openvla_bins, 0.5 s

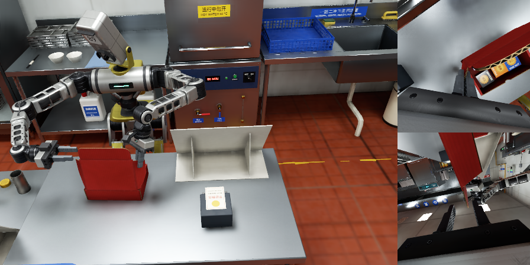R -492 83 1257, 100 0 -7, 5 -61 79, 40. L -239 127 1303, -14 92 36, -70 -35 63, 2. Base. Camera 1867, -5 -79 -61

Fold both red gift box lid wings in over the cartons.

108 124 138 72 104 149 93 128 128 128 128 128 128 0 128 128 128
